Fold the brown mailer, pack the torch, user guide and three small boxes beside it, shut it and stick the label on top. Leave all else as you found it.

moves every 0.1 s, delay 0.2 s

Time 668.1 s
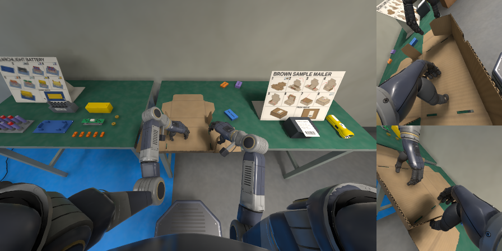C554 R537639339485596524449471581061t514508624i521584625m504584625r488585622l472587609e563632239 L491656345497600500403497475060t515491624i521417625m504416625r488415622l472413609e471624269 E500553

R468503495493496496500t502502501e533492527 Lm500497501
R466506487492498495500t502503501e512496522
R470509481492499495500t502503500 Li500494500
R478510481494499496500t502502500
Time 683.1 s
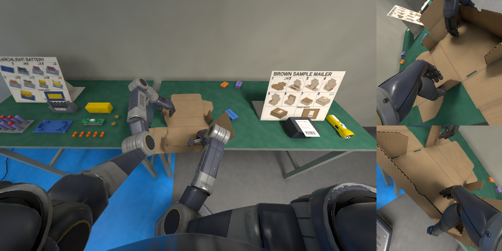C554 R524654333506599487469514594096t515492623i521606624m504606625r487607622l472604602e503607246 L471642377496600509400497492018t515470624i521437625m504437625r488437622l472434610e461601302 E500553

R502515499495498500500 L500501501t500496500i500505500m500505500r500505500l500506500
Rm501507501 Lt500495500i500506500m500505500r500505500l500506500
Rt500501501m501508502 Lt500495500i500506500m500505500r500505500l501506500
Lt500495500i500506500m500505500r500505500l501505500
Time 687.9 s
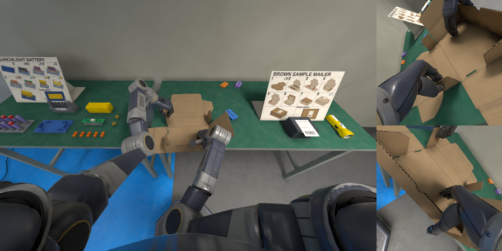C554 R524654334505599489467511594096t515492623i521606624m504605625r487607622l472604602e504608246 L471642377497599516400499492000t516462624i522449625m505448625r488449622l472451609e463607297 E500553

L501500488515500500500
L501501488515500501500
L501502488515500501500e505521468
L502503487515500501500
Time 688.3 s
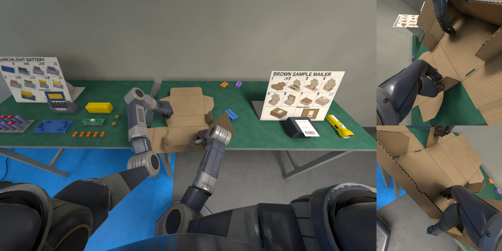C554 R524655334505599489467512594096t515492623i521606624m504606625r487607622l472604602e504608246 L471641373497592539400500492000t515462624i522449625m505448625r488449622l472451609e465618284 E500553

Rm498518497 L502504487515500501500t503481493
L502505487515500501500
L502506486514500501500
L501508484513500500500
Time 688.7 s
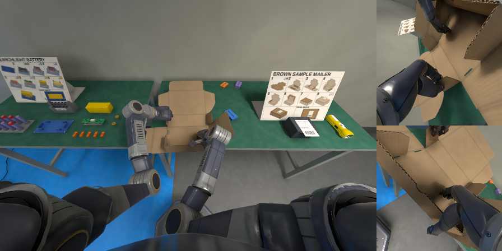C554 R524655334505599489467512594096t515492623i521606624m504606625r487607622l472604602e504608247 L472641368495580560400500492000t515462624i522449625m505448625r488449622l472451609e466626270 E500553

L502510482509500500500
L502512481
L502514482497500500500t504480492m500502499
L502516484492500499500i499507497
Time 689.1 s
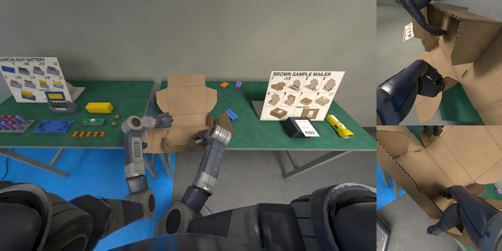C554 R524655334505599489467512594096t515492623i521606624m504606625r487607622l472604602e504608247 L472642362494568573400500492000t514462624i522449625m505448625r488449621l472451609e462631255 E500553

Rm498517498 L502518486489500499500t507479492r501506497
L501520487489499500500
Rm498516498 L500521488494499500500
L500520489501500500500t508479492r501505497
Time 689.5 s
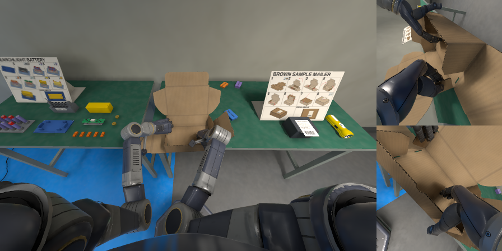C554 R524655334505599489467512594096t515492623i521606624m504607625r487607622l472604602e504608247 L473647354495575566400500492000t513462624i522449625m504448625r488449621l472451609e461631252 E500553

Rt501500500 L500516492507500500500
L500512496511500500500
L500508497513500500500t508480492i498508497r500504498
L500507497512499501500
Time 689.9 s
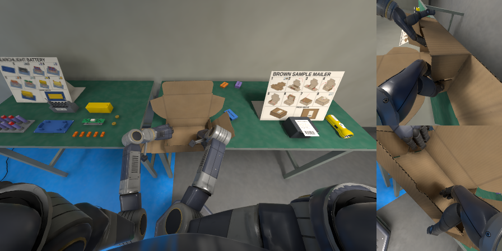C554 R524655334505599490467511594096t516492623i521606624m504606625r487607622l472604602e504608247 L473651351494569573400500492000t514462624i522449625m504448625r488449621l472451609e456632241 E500553

Rt499500500 L501506498507499501500
L501505499502500500500
Rt499501500
hold
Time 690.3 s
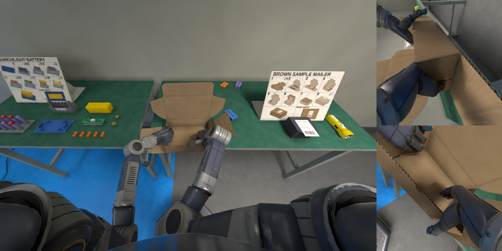C554 R524655334505599490467511594096t516491623i521606624m504606625r487607622l472604602e504608247 L473651350493557582400500492000t515461624i520448626m504447625r487448621l472451609e453632234 E500553

Rm499516497
hold
Rt499500500
hold
hold
Rm498516498
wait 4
Rm498515498
Lm500504498r501506497
hold
hold
hold
Rm498515499
hold
hold
Rm498515498
hold
hold
hold
Re507507507
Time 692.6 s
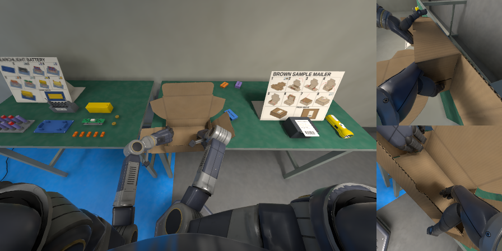C554 R524654334505599490467511594096t516491623i521606624m504606625r487607622l472604602e504608247 L473651350493557582400500492000t515461624i520448626m504447625r487448621l472451609e453632234 E500553

Re519518503
Re527525502
R502515500e530525503
Rm499516497e531522504
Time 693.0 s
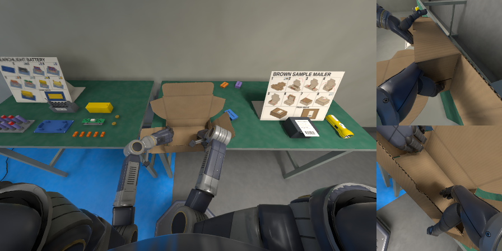C554 R524654334505599490467511594096t515491623i521606624m504606625r487607622l472604602e511615245 L473651350493557582400500492000t515461624i520448626m504447625r487448621l472451609e453632234 E500553

Re531519505
Re530517507
Rm498517497e528514508
Re520509508
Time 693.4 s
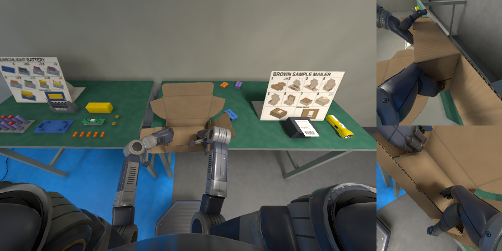C554 R524655334505599490467511594096t515491623i521606624m504606625r487607622l472604602e526625244 L473651350493557582400500492000t515461624i520448626m504447625r487448621l472451609e453632234 E500553

hold
hold
hold
Rm499516498
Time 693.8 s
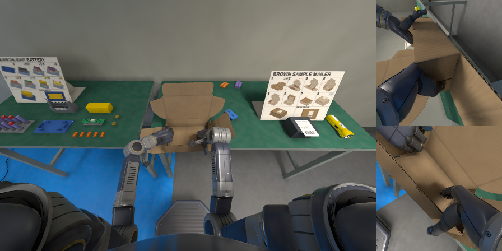C554 R524655334504599489467511594096t515491623i521606624m504606625r487607622l472604602e533628245 L473651350493557582400500492000t515461624i520448626m504447625r487448621l472451609e453632234 E500553

hold
R502513499 Lt507478490i500511495m500505497
R500506496e487495505 L500506499t508467482i499517492m500509495r502507496l501501500
R499496491e479491503 L500507499t508464479i499519490m500510494r502508496
R498483484495500499500t500498500e472487498 Lt508463479i497520491m501510495
R499470477498501500500t500497500m500496500e479490493 Li498520490m502509496r501506497l500501499
R500467479507501503500t500496500m501489502e503501481
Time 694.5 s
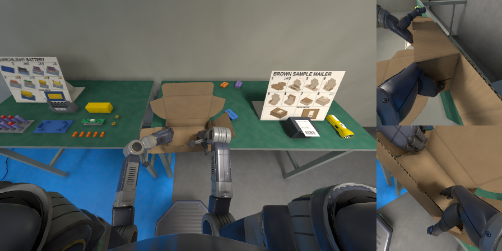C554 R524653330506599486467515593096t515492623i521606624m503620623r487607622l472604602e526625242 L473651349494557582400500492000t515460624i521448625m503448625r488448621l473451609e453632233 E500553

R501468486517500506500m501487502e524509470 Lm501510495
R503469492522499507500m501491501e524506465
R506469495522499508500t500506501i500495501m500493500r500497500l500498501e512498464
R511470499522497507500t500517501i500485501m500487500r500489500l501492504
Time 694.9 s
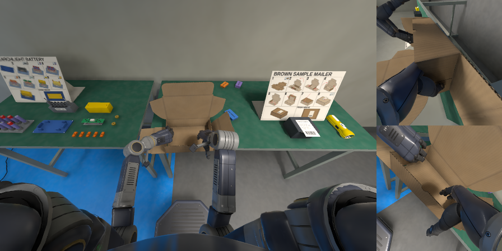C554 R524639324499600502468498595096t515487623i521606624m504609625r487607622l472604602e533626230 L473651349494557582400500492000t515460624i520448625m504448625r488448621l473452608e453632233 E500553

R518470503522493506500t500517501i500485501m500487500r500488500
R524471506521491506500t500514500i500488500m500487500r500489500l500494503
R529474509521491506500t500506500m500488500r500489500l500494503
R535480514518488504500t500505500i500495500m500495500r500490500l500494503
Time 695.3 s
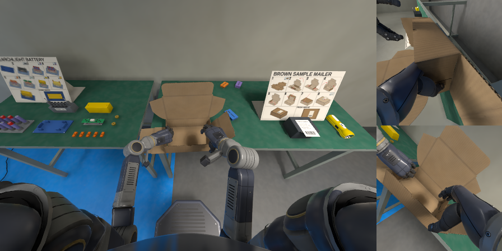C554 R529625325487593534463463585075t515503624i521591625m504595625r488596622l473597606e535625222 L473651349494557582400500492000t515460624i520448625m504448625r488448621l473452608e453632233 E500553

R540485519514483501500i500496500m500495500r500495500l500492502
R545490522511481499500t500506500m500499500r500497500l500494501
R547495522510480498500t500501500l500499500
R546499522510479498500t500499500m500498500l500501499
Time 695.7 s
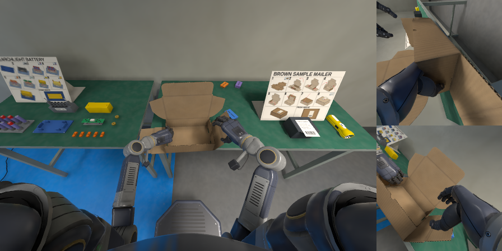C554 R545616333473582551449443564062t515509624i521585625m504587625r488586622l473587610e553632236 L473651349494557582400500492000t515460624i520448625m504448625r488448621l473452608e453632233 E500553

R545502522509479498500l499503499e567491531
R539507520510479497500l499502499
R532513517510479497500l499504499
R526518515510478497500
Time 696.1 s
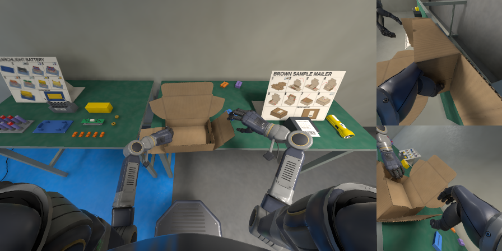C554 R566617345458574552429437532060t515509624i521584625m504585625r488585622l473583611e580629251 L473651349494557582400500492000t515460624i520448625m504448625r488448621l473452608e452632233 E500553

R522522514510478497500
R512532511508483498500
R501542507505490498500
R486532504502495499500
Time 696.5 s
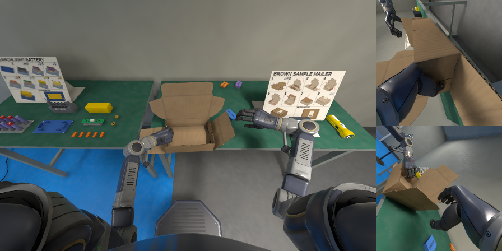C554 R574625350446569548422437502060t515509624i521584625m504585625r488585622l473586610e594620263 L473651349494557582400500492000t515460624i520448625m504448625r488448621l473452608e452632232 E500553

R474512502501498501500 Lt509464479i499521490m501510494r500505498
R468501501500500502500e489508494
R467499501
R467499501
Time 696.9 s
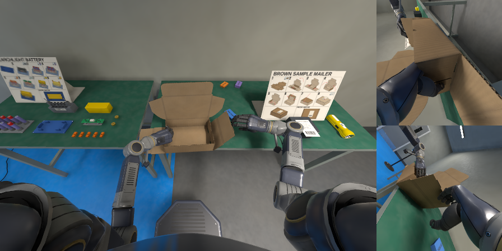C554 R565635352441567546423436494060t515509624i521584625m504584625r488585622l473586610e590622263 L473651349494557582400500492000t516460624i520448626m504448625r488448621l473452608e452632232 E500553

R467500502
R467500502
R467500501500500499500
R466501501500500496500
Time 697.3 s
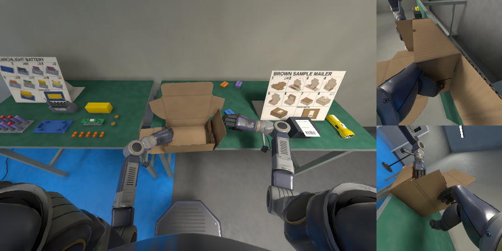C554 R553635353441567546423436495060t515509624i521584625m504584625r488585622l473586610e585625262 L473651349494557582400500492000t516460624i521448626m504448625r488448621l473452608e452632232 E500553

R466502501501500493500
R467506500501500489500i501505500
R472508500501500484500i502506500 Lt508465480i498523488m501510494
R478510500501499482500i502508501e502498502
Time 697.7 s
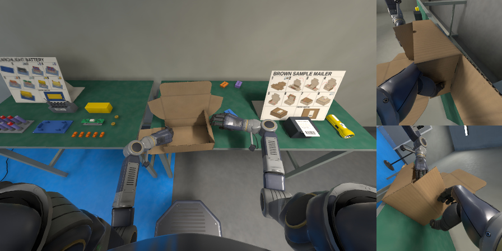C554 R539636354447571547419442495057t515509624i520579625m504584625r488585622l473586610e580627261 L473651349493557582400500492000t516459623i521447626m504448625r488449621l473452608e452632232 E500553

R484511500501499482500i502507501e504497504
R490511500501500482500e503498504 Lm500512493
R494510500500500483500
R498507500500500488500i502499500
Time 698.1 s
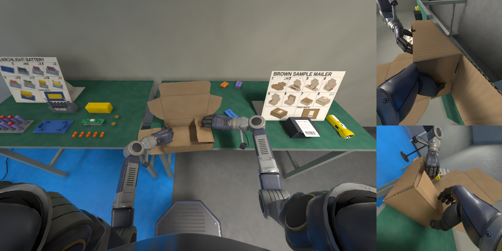C554 R532640354465581548407464493062t515509624i521588626m504584625r488585622l473586610e581626262 L473651349493556582400500492000t517459623i522447626m506448625r488449621l473452608e452632232 E500553

Ri501498500 Li497522489m497515491
Ri501497500
R500501499i501496500 Lm498513492
Rt500503500i501500500m500498500r500498500l500502499 Lm501509495
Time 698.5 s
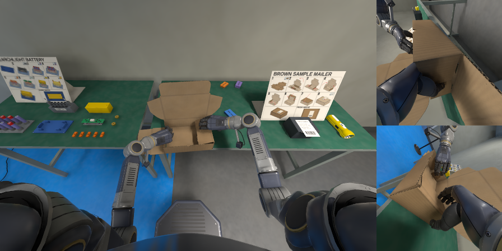C554 R532642354477584548403477493062t515509624i521588625m504584625r488585622l473586610e582626263 L473651349493556582400500492000t517459623i522448626m505449625r488449621l473452608e452632232 E500553

R498504502500499497500t500508500i500497500r500496500l500497499 Li498523488m502507496
R496507505501497494500t500508500i499496500
R496508506501497492500t500507500i499495500m500498500r500496500l499496499 Lm501509495
R497508506502498492500t500505500i500494500m500497500r500496500l499497499
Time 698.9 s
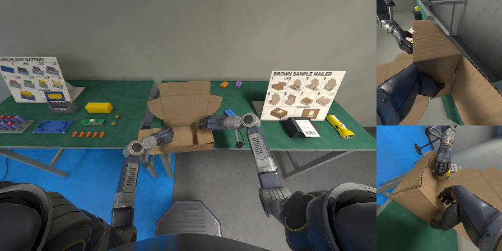C554 R531643355478585548402480492057t515513624i521587625m504583625r488582622l473584610e582625265 L473651349493557582400500492000t516459623i521447626m504448625r488449621l473452608e452632232 E500553

R499509503503499492500t500505500m500496500r500496500l500497500
R501509500503500492500i500495501r500497500l500497500
R502507500503500492500t500505499i500495500m500497500r500497500l500497500
R502506500502500492500t501505499i500495500m500497500r500497500l500497500
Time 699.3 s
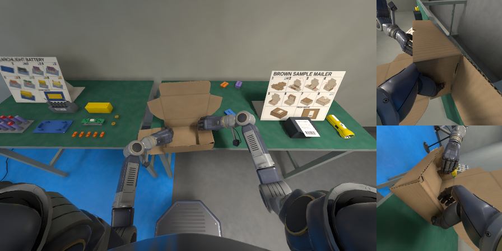C554 R530647356487585551401492488047t515519624i521583625m504579625r488578622l473580609e583624266 L473651349493557582400500492000t516459623i520447626m503448625r488449621l473452608e452632232 E500553

R503506500501500493500i500495500m500497500r500496500l500497500
R504506500500500495500t500503500i500496500m500497500l500497500
R504505500500500497500t500503500i500496500m500497500r500497500l500497500
R504505500t500503500i500496500m500497500r500497500l500497500
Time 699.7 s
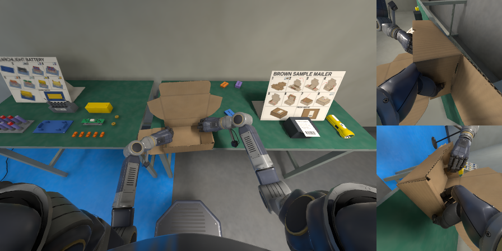C554 R532649357495585553401502488038t516524623i520578625m504576625r488574622l472576609e583624267 L473651349493557582400500492000t516459623i520447626m502448625r488449621l473452608e452632232 E500553

R504503500t500503500i501496500m500497500r500497500l500497500 Lt507466481i498524488
R503501500501500500500t500503500i501496500m500497500
Rt500503499i500495499m500497499r500498500l500498500
R501499501501500500500t500504499i500494499m500496499r500498500l500498500
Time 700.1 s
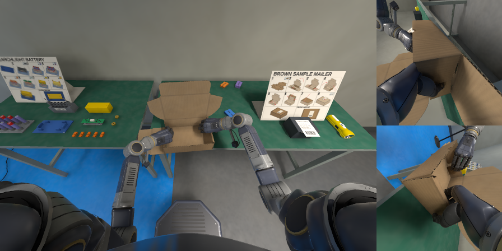C554 R533651357497585553401504488032t516527623i521576625m504573625r488570622l472572609e583624266 L473651349493557582400500492000t516459623i521447626m503448625r488449621l473452608e452632232 E500553

R502498501502500500500t500505499i500494499r500498500l500498500
Rt500505499i500494499r500498500l500498500
R502498500t500505499i500494499m500497500
R502498501501500500500t500505499i500493499m500496500r500498500l500498500
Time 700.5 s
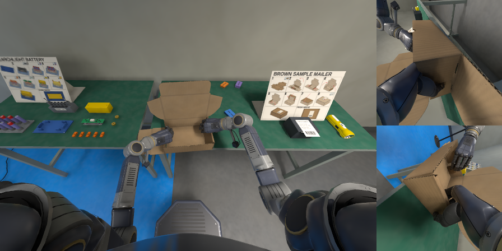C554 R534650357496584555401504488025t516532623i521573625m504570625r488568622l472570609e583625265 L473651349493557582400500492000t516459623i522447626m503448625r488449621l473452608e452632232 E500553

Rt500506498i500493499m500496499
Rt500507498i499492499m500495499r500498500l500498500
Rt500507498i499493499m500495499r500498500l500498500
Rt500508498i500493499m500495499
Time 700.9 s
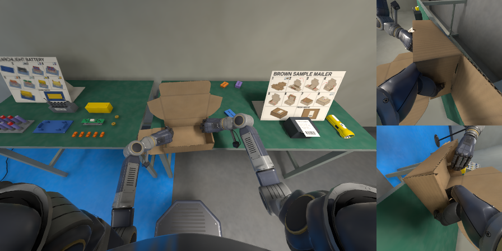C554 R534650357496583555401504488016t516537621i521569625m504567624r488566622l472568609e583625265 L473651349493556582400500492000t516459623i522447626m503448625r488449621l473452608e452632232 E500553

Rt501509498i500493499m500496499r500498500l500498500
Rt501510497i500493499m500495499r500498500l500498500 Li497525487r501503499
Rt501512496i500493498m500495499r500497500l500497500
Rt501513495i500493498m500495499r500497500
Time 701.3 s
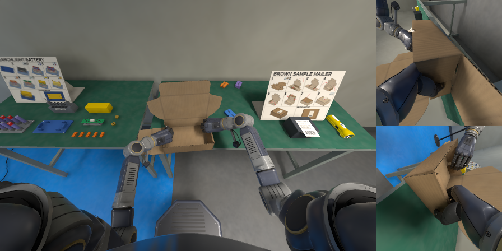C554 R534650358497583555401504488010t516539622i521565624m504564624r488564622l472566609e583624265 L473651349493556582400500492000t516459623i522447626m503449625r488449621l473452608e452632232 E500553

Rt501514495i500493498m500495499l500497500
Rt501515494m500495498r500498500
Rt501516493i499493498m500495498
Rt501517493i499492498m500494498r500496498l501498500
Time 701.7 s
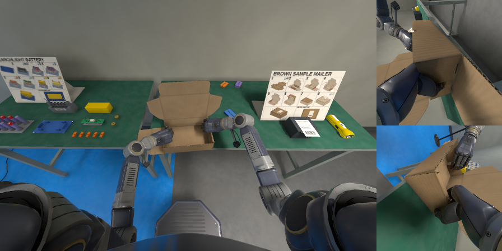C554 R535650358497583556401504488005t516541621i521561624m504561624r488561622l472562609e583624265 L473651349493557582400500492000t516459623i521447626m503448625r488449621l473452608e452632232 E500553

Rt502518492r500495498
Rt502520491i500491497m501493498
Rt502521490i500490497m501492497r500497499l500499500
Rt502523489
R498500499501500501500t502524489i499489497m500492497r501496499l500499500
R498503500507500502500t503525488i499488496m500491497l500499500
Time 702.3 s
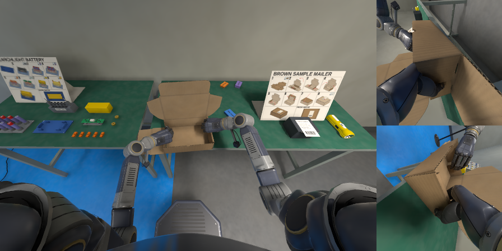C554 R535650358497583556401504488004t516541622i521560624m504560625r487560621l473560609e583624265 L473651349493557582400500492000t516459623i521447626m503448625r488449621l473452608e452632232 E500553

R498507501513500504500t503526487i499487495m500490496l500498500
R499510501513500504500t503527486r500495498
R499513502508500502500t503528485i500487495l501497499 Lt506466481i498526486m502510494r500503499
R499515503
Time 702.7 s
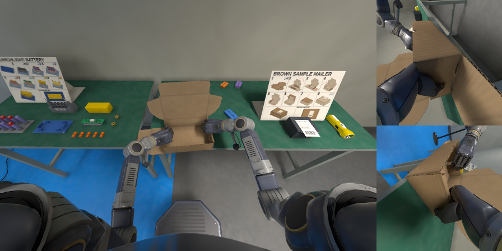C554 R535651358493575565401501488003t515541622i520560624m504560625r488560622l472560610e579628258 L473651349493556582400500492000t516459623i521447626m503448625r488449621l473452608e452632233 E500553

R499518503t505530484i500484494m501489496r501494498
R498518503499501500500
hold
R499517503t506531483i499484493
